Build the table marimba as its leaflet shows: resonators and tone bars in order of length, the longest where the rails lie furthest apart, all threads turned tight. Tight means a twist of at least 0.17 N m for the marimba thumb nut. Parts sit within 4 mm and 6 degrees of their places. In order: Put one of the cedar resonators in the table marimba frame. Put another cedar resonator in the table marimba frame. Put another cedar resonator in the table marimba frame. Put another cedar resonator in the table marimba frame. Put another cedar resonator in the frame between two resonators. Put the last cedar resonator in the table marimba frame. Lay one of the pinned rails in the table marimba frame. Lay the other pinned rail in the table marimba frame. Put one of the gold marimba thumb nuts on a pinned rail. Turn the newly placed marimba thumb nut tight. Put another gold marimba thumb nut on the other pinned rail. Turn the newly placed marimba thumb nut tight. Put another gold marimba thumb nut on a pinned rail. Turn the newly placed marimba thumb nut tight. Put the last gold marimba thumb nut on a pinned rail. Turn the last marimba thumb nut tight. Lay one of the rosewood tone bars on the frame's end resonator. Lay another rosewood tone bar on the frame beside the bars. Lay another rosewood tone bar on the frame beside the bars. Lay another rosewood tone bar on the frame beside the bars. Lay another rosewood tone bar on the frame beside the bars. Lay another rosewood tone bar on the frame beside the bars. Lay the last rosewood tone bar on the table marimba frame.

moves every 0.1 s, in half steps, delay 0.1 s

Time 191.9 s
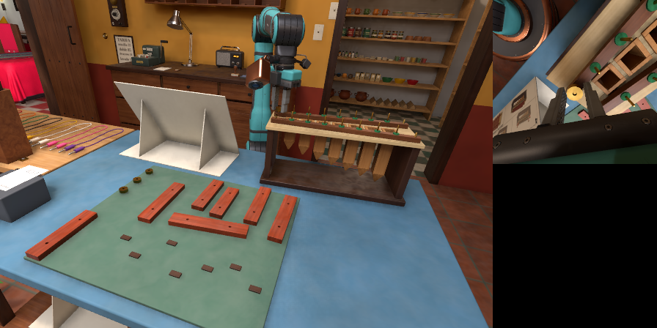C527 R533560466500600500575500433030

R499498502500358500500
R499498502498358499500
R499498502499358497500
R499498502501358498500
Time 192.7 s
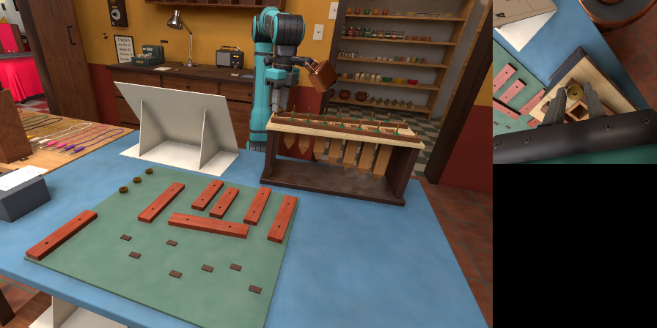C527 R533560466500600500564501577030

R499498502500358500500
R499498502500358500500
R499498502502358501500
R499498502502358501500
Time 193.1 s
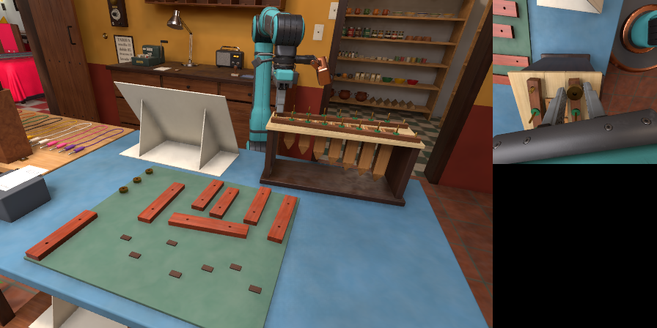C527 R533560466500600499488501599030

R500498500502358501500
R499498502502382501500
R499498502500424500500
hold
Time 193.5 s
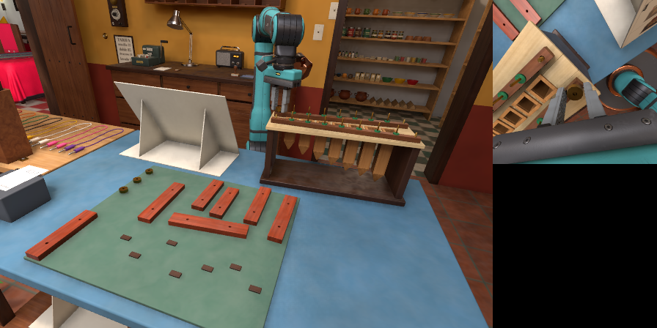C527 R533560466500600500421500562030

hold
hold
hold
R501498503500500500494
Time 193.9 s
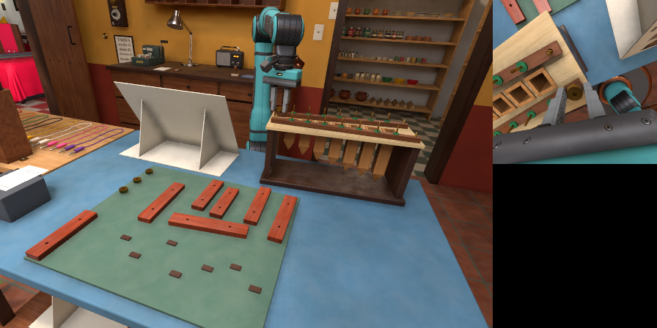C527 R532560466500600500413500549030

hold
hold
R499498502500500500494
hold
